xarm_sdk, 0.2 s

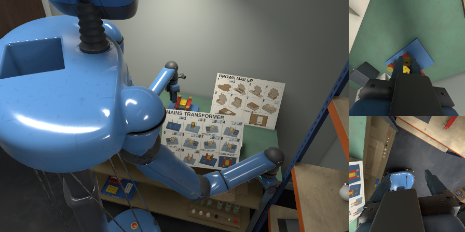R 591 -241 997, 0 0 -100, 0 -100 0, 94. L 481 490 998, 5 -11 -99, -7 99 -11, 22. Base. Camera -17 -650 1936, 31 69 -65, 93 -38 4
right.set_servo_cartesian([590.5, -241.2, 997.3, 180.0, 0.0, 0.0])
right.set_gripper_position(850)
left.set_servo_cartesian([481.5, 490.3, 997.8, -173.6, 2.6, -175.4])
left.set_gripper_position(197)
base.move(0.0, 0.0, 0.0)

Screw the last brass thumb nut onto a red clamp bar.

right.set_servo_cartesian([590.4, -241.1, 997.4, 180.0, 0.0, 0.0])
left.set_servo_cartesian([488.7, 486.6, 1000.4, -172.8, 2.0, -167.9])
left.set_gripper_position(0)
